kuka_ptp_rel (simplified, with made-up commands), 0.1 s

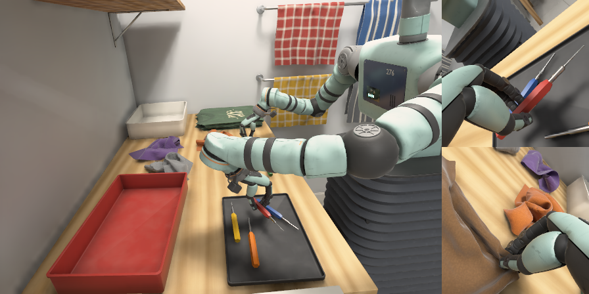R joints 11 40 -3 122 57 -95 58, 457 -307 805, 0 5 -100, 100 -5 -1, 0, tips 14 32 106, 18 44 106, 6 44 106. L joints 75 40 -65 61 155 -130 -77, 506 180 830, 0 -1 -100, 95 32 -1, 11, tips 13 -28 104, 18 -51 105, 4 -51 105. Torso joints 210. Base. Camera 619 715 1258, -4 -90 -43, -100 6 -5

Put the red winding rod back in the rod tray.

L: PTP_REL {A1 0.38, A2 -1.09, A3 -0.64, A4 -1.23, A5 0.23, A6 -2.54, A7 -2.06}
L: GRIP(0.0)
